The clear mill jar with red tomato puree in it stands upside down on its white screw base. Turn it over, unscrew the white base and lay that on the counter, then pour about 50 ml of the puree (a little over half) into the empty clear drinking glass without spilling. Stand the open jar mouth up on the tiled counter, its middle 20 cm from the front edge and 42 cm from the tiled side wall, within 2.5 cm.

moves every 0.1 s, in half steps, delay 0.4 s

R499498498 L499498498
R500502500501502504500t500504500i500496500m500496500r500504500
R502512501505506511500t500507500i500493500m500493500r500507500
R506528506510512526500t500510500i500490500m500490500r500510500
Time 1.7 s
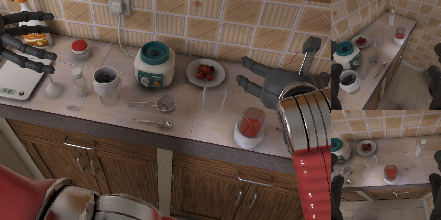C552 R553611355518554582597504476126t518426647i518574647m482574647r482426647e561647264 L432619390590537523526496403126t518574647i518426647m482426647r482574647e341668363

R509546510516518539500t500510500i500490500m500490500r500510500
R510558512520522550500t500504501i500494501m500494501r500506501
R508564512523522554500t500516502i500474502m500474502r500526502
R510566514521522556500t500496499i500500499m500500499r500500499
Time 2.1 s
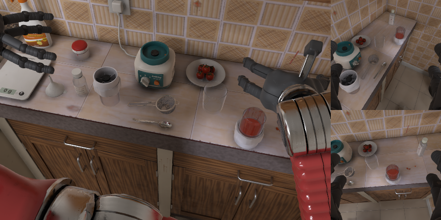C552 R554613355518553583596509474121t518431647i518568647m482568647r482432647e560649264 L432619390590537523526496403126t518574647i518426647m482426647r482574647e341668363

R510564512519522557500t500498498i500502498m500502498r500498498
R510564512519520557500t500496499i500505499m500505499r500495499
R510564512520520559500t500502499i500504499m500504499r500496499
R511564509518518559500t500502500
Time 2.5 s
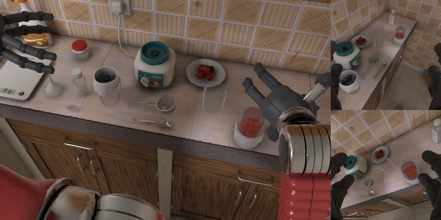C552 R555624358513547587584542465101t518440648i518557648m482557648r482443648e547666265 L432619390590537523526496403126t518574647i518426647m482426647r482574647e341668363

R511564507516516560500
R511562507516514558500
R511562507514514560500
R511560507514512560500
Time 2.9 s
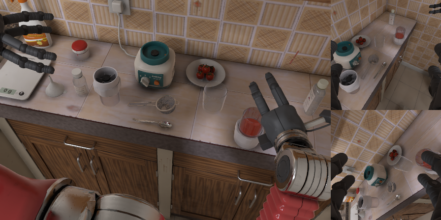C552 R558639361508537592549580464100t518441647i518557647m482557647r482443647e528682267 L432619390590537523526496403126t518574647i518426647m482426647r482574647e341668363

R511562507512512561500
R510560505512510561500
R510560505513508563500
R509560503512506561500
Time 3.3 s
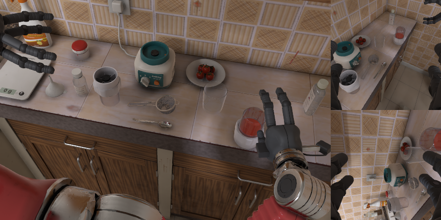C552 R560652363503529596506596471102t518441647i518558647m482558647r482442647e511690271 L432619390590537523526496403126t518574647i518426647m482426647r482574647e341668363

R511562503510504562500
R511562503509502564500
R511560503509502562500
R511560501507500563500
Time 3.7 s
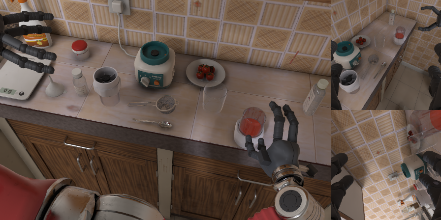C552 R562663364499521598468592480102t518441647i518558647m482558647r482442647e499693276 L432619390590537523526496403126t518574647i518426647m482426647r482574647e341668363

R508560500507500563500
R508552500506498555500
R506536498503498539500
R506524498502498527500
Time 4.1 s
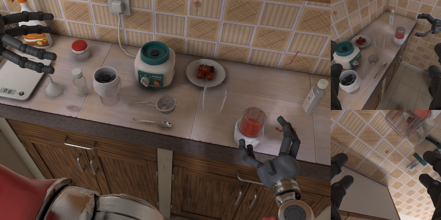C552 R564678365493510599426566488102t518441647i518558647m482558647r482442647e494693279 L432619390590537523526496403126t518574647i518426647m482426647r482574647e341668363

R506522498501498525500e502498514
R508522498501498525500e491494574
R508524498502498527500e485480636
R504528501501496529500e495464656
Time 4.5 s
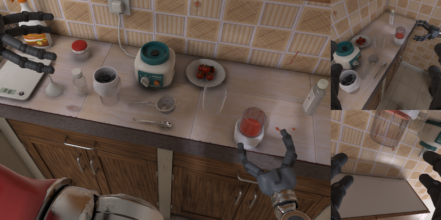C552 R566688365489503599408537489102t518441647i518558647m482558647r482442647e494693282 L433619390590537523526496403126t518574647i518426647m482426647r482574647e341668363

R501532502502496533500e513454638
R502526499501496529500e520462594
R502518499501496523500e520472559
R502508499499498511500e515484529
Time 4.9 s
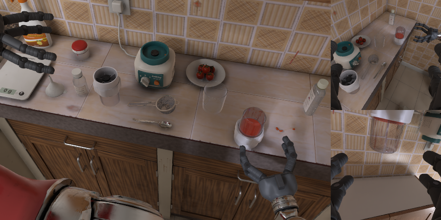C552 R567693364488498599403519488102t518441647i518558647m482558647r482442647e493692295 L432619390590537523526496404126t518574647i518426647m482426647r482574647e341668363

R500502500
R499498498498500501500
R499498498
hold
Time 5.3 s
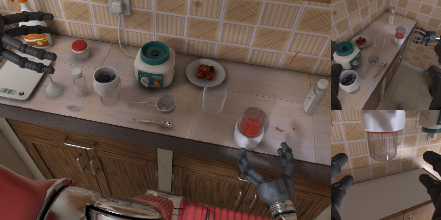C552 R568698365486494599401501486102t518441647i518558647m482558647r482442647e496684317 L432619390590537523526496404126t518574647i518426647m482426647r482574647e341668363

hold
hold
R499494498
hold
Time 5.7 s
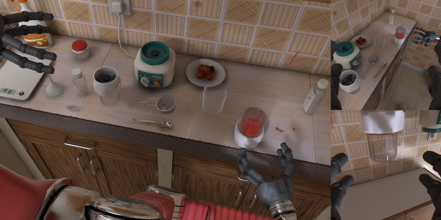C552 R567698365486495599401500486102t518441647i518558647m482558647r482442647e497683318 L432619390590537523526496403126t518574647i518426647m482426647r482574647e341668363

hold
hold
R501502518t500503500i500498500m500498500r500502500
R504504541502502499500t500506500i500495500m500495500r500505500
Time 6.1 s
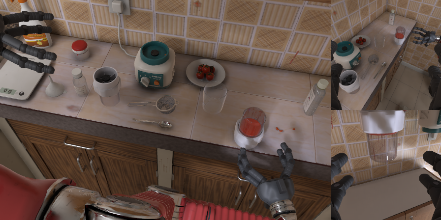C552 R568698365486495599401500486102t518441647i518558647m482558647r482442647e497683318 L432619390590537523526496403126t518574647i518426647m482426647r482574647e341668363

R502504568
R498504584i500495500m500495500r500505500
R495500587t500502500i500495500m500495500r500505500
R493496573500502500500t500503500i500495500m500495500r500505500
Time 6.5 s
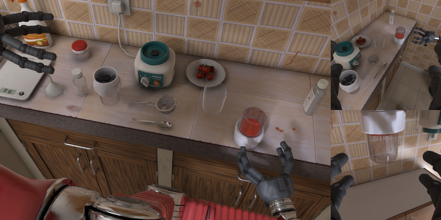C552 R568699367486495599401500486100t518442647i518558647m482558647r482442647e497683319 L432619390590537523526496403126t518574647i518426647m482426647r482574647e341668363

R493496552t500506500i500495500m500495500r500505500
R493496533t500508500i500495500m500495500r500505500
Rt500502500i500495500m500495500r500505500
R499496504t500501500
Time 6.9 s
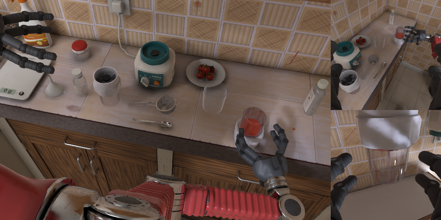C552 R568700384487494599401500487089t518447647i518552647m482552647r482448647e497680324 L432619390590537523526496403126t518574647i518426647m482426647r482574647e341668363

Rt500501500
Rt500503500i500499500m500497500r500503500
Rt500503500m500495500r500505500
Rt500504500m500495500r500505500
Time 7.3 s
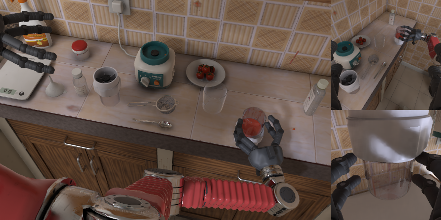C552 R567699390487494599401500487078t518453647i518546647m482546647r482454647e496678327 L432619390590537523526496403126t518574647i518426647m482426647r482574647e341668363

Rt500505500m500500501r500505500
Rt500505500m500501500r500505500
Rt500505500r500505500
Rt500505500r500505500
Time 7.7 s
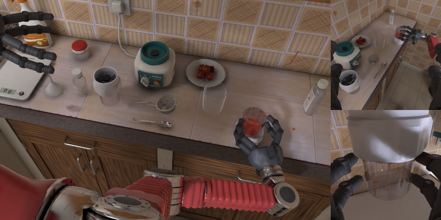C552 R567699390487494599401500487076t518455647i518546647m482544647r482457647e496678327 L432619390590537523526496403126t518574647i518426647m482426647r482574647e341668363

Rt500505500r500505500
Rt500501500r500505500
Rt500507499i500488499m500488499r500510498
Rt500522495i500465494m500465493r500531491
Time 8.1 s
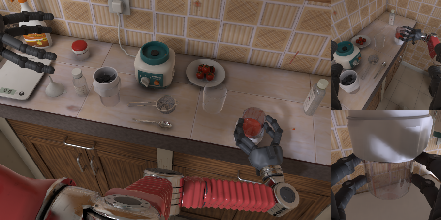C552 R567699390487494599401500487069t518461647i518546647m482545647r482463647e496678327 L432619390590537523526496403126t518574647i518426647m482426647r482574647e341668363

Rt500536487i500446482m500447481r500548478
Rt500539484i500443478m500444477r500552473
hold
hold
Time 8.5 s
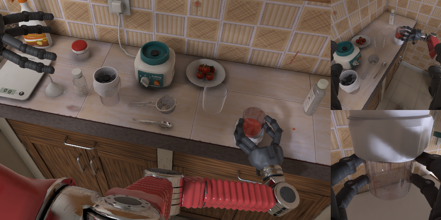C552 R567699390488494599401500488066t518464647i518546646m482543647r482466647e496678327 L432619390590537523526496403126t518574647i518426647m482426647r482574647e341668363

R499484498501500496500r500551474 L504498499501500502500t500496500i500504500m500504500r500496500
R498470499501500489500 L508500500503502503500t500493500i500507500m500507500r500493500
R494452500504500474500e488492514 L515504502504502505500t500490500i500510500m500510500r500490500
R486448502508498458500 L521508502507502508500t500490500i500510500m500510500r500490500
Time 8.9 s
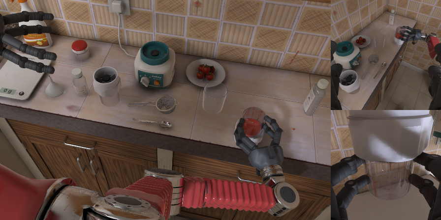C552 R567699390487494599401500487063t518465646i518544646m482542646r482467646e496678327 L432619390590537523526496403126t518574647i518426647m482426647r482574647e341668363

R480458502513498446500 L530510503510504512500t500491500i500511500m500511500r500489500
R477476501513496440500 L539514505511506515500t500493500i500504500m500504500r500496500
R475486501514496437500 L545516505512506517500t500495500i500504500m500504500r500496500
R476488503514496437500 L549518504512508519500t500501501i500506501m500506501r500494501
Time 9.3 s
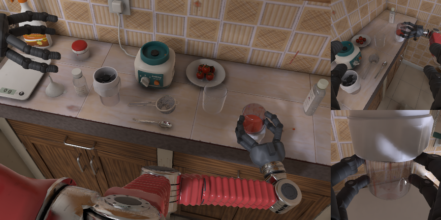C552 R566694390487495599401509487063t518466646i518544646m482542646r482467646e494677328 L434619390590539522525498403118t518567647i518433647m482433647r482567647e342667364

R473488502514496435500 L552520505512508519500t500489502i500527500m500527500r500473500
R473486502514494435500 L552520505513508521500t500502500i500501500m500501500r500499500e544478526
R473488502514494435500 L552518505515510521500t500499499i500496499m500496499r500504499e546478526
R473488502514496435500e493520469 L554518505515510521500t500501498i500490499m500490499r500510499
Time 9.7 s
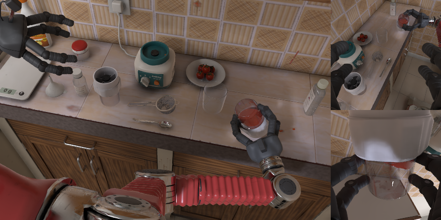C552 R562689391482493598414549488063t518466646i518544646m482542646r482467646e492678327 L442623391586546522521507403099t518557647i518441647m482441647r482559647e347664369

R473488502514496435500e491522465 L552518505513510521500t500500499i500495499m500495499r500505499
R473486502514496435500 L551518503513512521500
R473486502514496437500 L552518505513512521500
R471490502516496437500 L554518505513514521500i500499500m500499500r500501500
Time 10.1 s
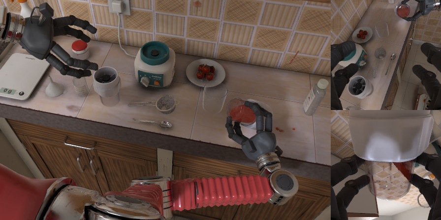C552 R556687392475494597451587492063t518466646i518544646m482542646r482467646e490681324 L454628393579557522512521403091t518555647i518448647m482448647r482552647e355659374

R468490506519494438500 L552516505511514522500
R464494507521494437500 L552516505511514524500
R461494508523494439500 L551514503511514524500
R459496508526494440500 L549514504511516522500e553468511
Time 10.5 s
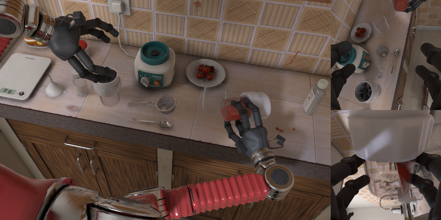C552 R550685393471499596494600500063t518466646i518544646m482542646r482467646e488684318 L465633394571567521500530405093t518555647i518446647m482446647r482554647e364653380

R457496509527492437500 L549514504509516522500e556468506
R461498510526494440500 L549514502509516522500
R461496510524494441500 L549510502508516520500
R457496509526494440500e481504493 L549510502508518520500
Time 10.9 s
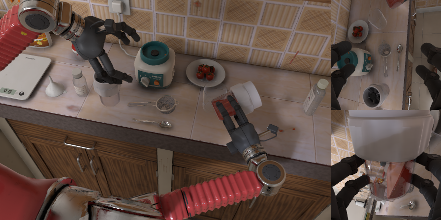C552 R542684394466499594538591515063t518466646i518544646m482542646r482467646e485686315 L476637396561576520484536408094t518555647i518445647m482445647r482555647e374644384

R457496509525492438500e484506488 L547508504508518520500
R459496510526494440500e494514468 L547508502509518522500
R461496508526494440500e499514463 L546508501506518521500
R458496507524494441500 L546506501505518522500
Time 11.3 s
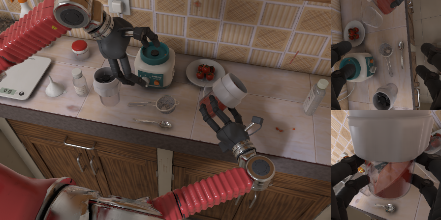C552 R535685397462499592568568529063t518466646i518544646m482542646r482467646e481687312 L485641396552583518470538413094t518555647i518445647m482445647r482555647e386637385

R457494509524494441500 L542506502504518520500
R459496510524494442500e495508476 L539504503505516517500
R466496506520494450500e507510467 L532502501504514513500
R474494504517496459500e506508473 L527500498504512511500e534466488
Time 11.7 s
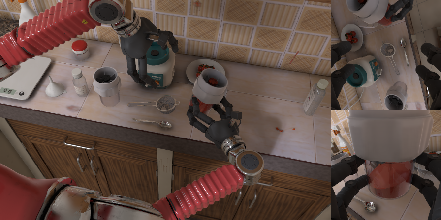C552 R525685399457501590588521542063t518466646i518544646m482542646r482467646e479689307 L495644397539591516451535421094t518555647i518445647m482445647r482555647e398628384

R482496501511496474500 L516500499502508508500e519470494
R486496502507498483500 L508498500501504504500e510476499
hold
hold
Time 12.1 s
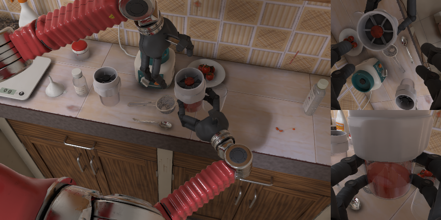C552 R518684401454505589587481546063t518466646i518544646m482542646r482467646e478690302 L503645398530594514438530428094t518555647i518445647m482445647r482555647e409620381

hold
hold
hold
hold
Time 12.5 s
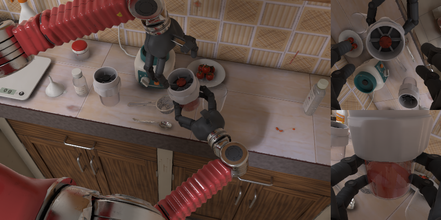C552 R515685402454506589584469546063t518466646i518544646m482542646r482467646e478691300 L504645398527595514435529430094t518555647i518445647m482445647r482555647e411615380

L499496498
L499494496
hold
L499496498
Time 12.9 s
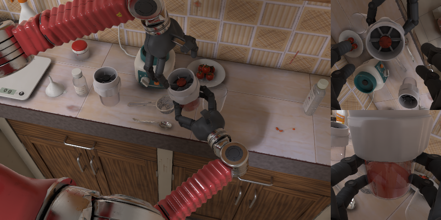C552 R515684402454506588584470546063t518466646i518544646m482542646r482467646e478691300 L504645398527595514435529430094t518555647i518445647m482445647r482555647e411615380

hold
hold
L504512499501502502500t500496500i500503500m500503500r500497500
L507528504502506501500t500495500i500505500m500505500r500495500
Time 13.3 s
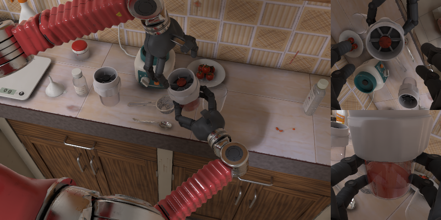C552 R516684402454506588584470546063t518466646i518544646m482542646r482467646e478691300 L504645398528595514435529430094t518555647i518445647m482445647r482555647e411615380

L514546506502508501500t500484500i500522500m500522500r500478500
L517558509503510503500t500499500i500501500m500501500r500499500
L517558509503510503500t500495500i500510500m500510500r500490500
L515550508504510501500t500507500i500494500m500494500r500506500
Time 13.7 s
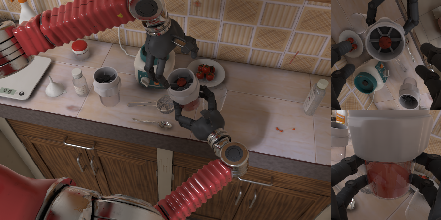C552 R515684402454506588584470546063t518466646i518544646m482542646r482467646e478691300 L505647398527595514434529430091t518553647i518446647m482446647r482554647e411615380

L510538505t500501499
L505522503502504499500t500501500
L502508499i500498499m500498499r500502499
hold
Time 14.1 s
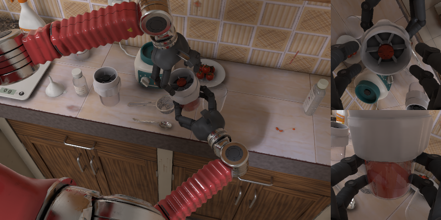C552 R516684402454506588584470546063t518466646i518544646m482542646r482467646e478691300 L508659401526596514429529436074t518546647i518457647m482457647r482543647e414619378

hold
Lt500498500i500501500m500501500r500498500
Lt500495500i500505500m500505500r500495500
hold
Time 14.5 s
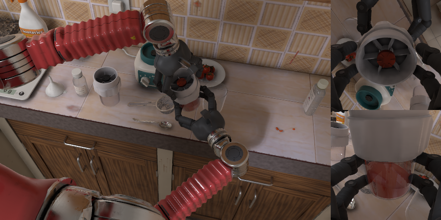C552 R516684402454506588584470546063t518466646i518544646m482542646r482467646e478691300 L510663401527595514427530438079t518548647i518453647m482453647r482547647e415621377

Lt500496500i500505500m500505500r500495500
Lt500496500i500505500m500505500r500495500
Lt500500499i500501500m500501500r500499500
Rt500537486 Lt500485498i500523497m500523497r500478497
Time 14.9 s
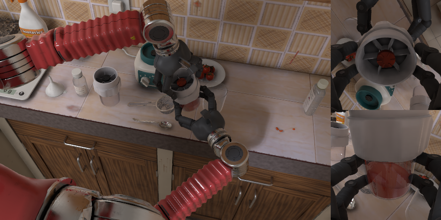C552 R516684402454506588584470546063t518466646i518544646m482542646r482467646e478691300 L510663401527595514428530438074t518545647i518455646m482455646r482545646e415621377

Lt500470493i500543488m500543488r500457488
Lt500459487i500556476m500556476r500444476
Li500554477m500555477
Lm500554477r500445477
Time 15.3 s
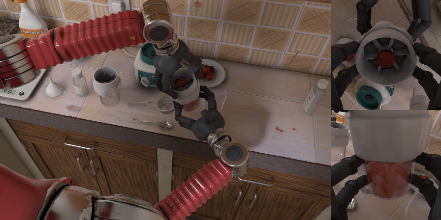C552 R516684402454506588584470546063t518466646i518544646m482542646r482467646e478691300 L510663401527595514428530438070t518543647i518457646m482457646r482543646e415621377

hold
Lt499462488
R499498498t500529491i500455487m500456486r500540484
Rt500510498i500484498m500484498r500515497
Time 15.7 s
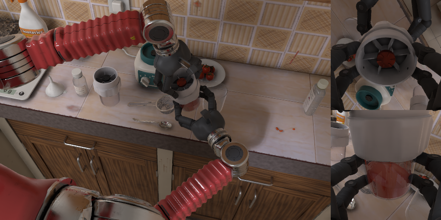C552 R515684402454506588584470546063t518466646i518544646m482542646r482467646e478691300 L510663401527595515427530438064t519540646i518460646m482460646r482541646e415621377

Rt500499500i500500501m500500501r500500501
Ri500501500m500501500r500499500
hold
Rt500500499i500500499m500500499
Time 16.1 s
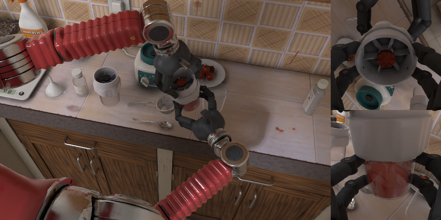C552 R516684402454506588584470546064t518465646i518545646m482542647r482467646e478691300 L510663401527595515427530438064t519540646i518460646m482460646r482540646e414621377

Rt500498500i500502500m500502500r500498500
Rt500497500
Rr500498500
R498498501t500499500
R497498503t500498500i500499500m500499500r500496500
Ri500498500m500498500r500495500
Ri500497500m500497500
Rt500502501i500498500m500499500r500502500
Rt500505501i500496500m500496500r500505500
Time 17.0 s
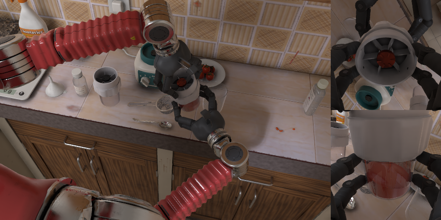C552 R516684402454506588584470546072t518460646i518549647m482546647r482463646e478691300 L510663401527595514427530438064t519540646i518460646m482460646r482540646e415621377

Ri500495500m500495500
Rt500505500i500499500r500505500
Rt500499500m500501500r500505500 L499496498500500500500
Rt500507499i500489500m500489499r500510499
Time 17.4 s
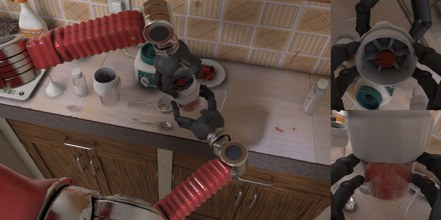C552 R515685402454506589584470546071t518460646i518547647m482545647r482460646e478691300 L510663401527595514427530438064t519540646i518460646m482460646r482541646e415621377

Rt500523494i500465493m500466492r500531491
Rt500537487i500446482m500447481r500548479
Rt500540484i500442477m500444476r500552474
Ri500443478m500445477
hold
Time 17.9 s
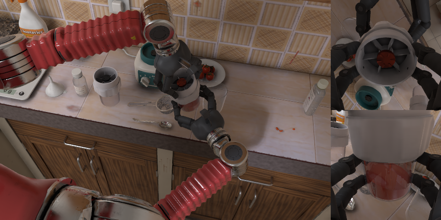C552 R515685402454506588584470546069t518462647i518547647m482544647r482464647e478691300 L510663401526595514427529438064t519540646i518460646m482460646r482540646e415621377

hold
Rt500538485
hold
R499496496
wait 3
L500496500499494498500
L500496500497484497500
L499496498493474496500e505512494
L501496498490464495500
R501496498t500537486i500442476m500443476r500549477 L501496498490460495500
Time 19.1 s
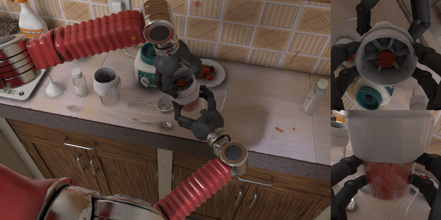C552 R515685402454506588584470546064t518465646i518544646m482542646r482466646e478691300 L509663401526595514427529438064t519540646i518460646m482460646r482541646e415621377

L500496500489456493500
Rt500535487i500440475m500441474r500547479 L499496498489454493500
L499496498487452491500
Rt500534488i500442477r500545481 L499496498483442491500
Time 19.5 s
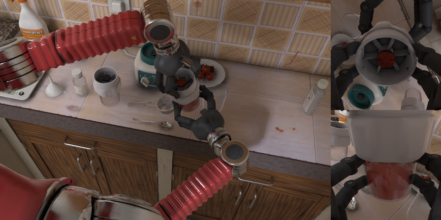C552 R515685402452507587582470548063t518466645i518546647m482543647r482468644e479691300 L510663401526596514437528427064t518540646i518460646m482459646r482540646e415623376

R500496500504512501500 L499496498480428489500
Ri500441476 L499496498477414486500
Ri500440475 L501496496473404485500
Rt500536487i500442476m500443475r500547479 L499496496470396484500i501554476m501554476r501446477
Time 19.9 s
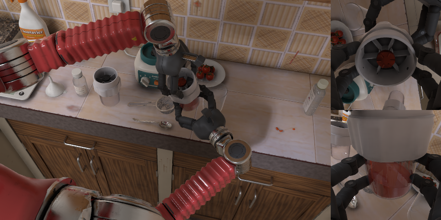C552 R515685402449508586581470551062t518467645i518546647m482544647r482469644e481691301 L510663401526595515458525413065t518540646i518460646m482459646r482540646e416623376

L499496496470392484500
L501496498469394482500
L501496498470396484500
L499496496472398483500e500502500
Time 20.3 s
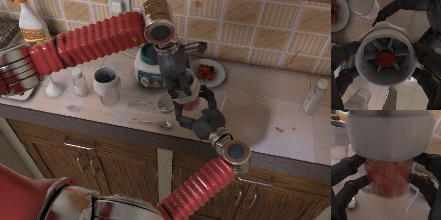C552 R515685402451507587582469548063t518466646i518544647m482542647r482468645e479691300 L509663401526595515502515401064t519540646i518460646m482460646r482540646e416625374

L501496496472398483500
L499494498472400483500
L499496498472402483500e500502500
L501496498472400483500
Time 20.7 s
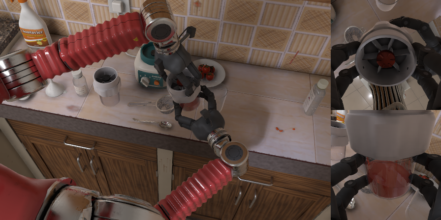C552 R515685402454506588583470546063t518466646i518544647m482542647r482468645e478691300 L509663401525596514575490435064t519540646i518460646m482460646r482540646e418628373

L499496498472402483500e495500504
L499496496472398483500
L501494498474402485500e497496503
L501496498473404485500
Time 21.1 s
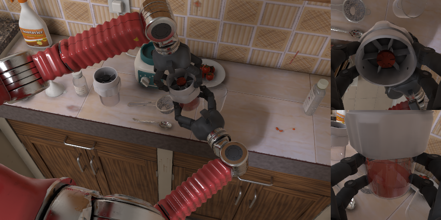C552 R515685402454506588583469546063t518466646i518544647m482542647r482468645e478691300 L509663401525596514596474504064t519540646i518460646m482460646r482540646e418628372

L499496498472404483500
L499496498474404483500e496504501
L499496498474404485500
L499496498474408485500i501554476m501554476r501446477e495488510
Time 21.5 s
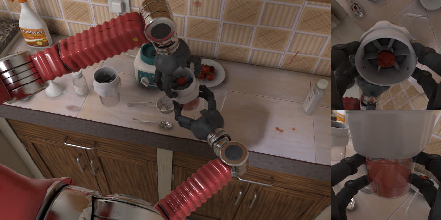C552 R515685402454506588583470546063t518466646i518544646m482542647r482468645e478691300 L509662401526596514566472569064t519540646i518460646m482460646r482540646e418628373

L499496498474410485500i501554476m501554476r501446477e491484513
L499496498478426488500i501554476m501554476r501446477e490480514
L499496498483442491500i501554476m501554476r501446477
L499492496489462493500i501554476m501554476r501446477
